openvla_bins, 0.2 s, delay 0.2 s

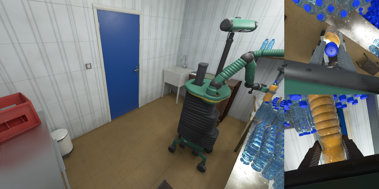R 1321 -33 1210, 96 26 9, 4 -47 88, 52. L 1326 -130 1158, -3 88 47, -46 41 -79, 30. Base. Camera 891, 2 -88 -47

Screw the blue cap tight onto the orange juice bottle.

129 118 130 128 128 128 102 129 118 132 128 128 128 3 128 128 128
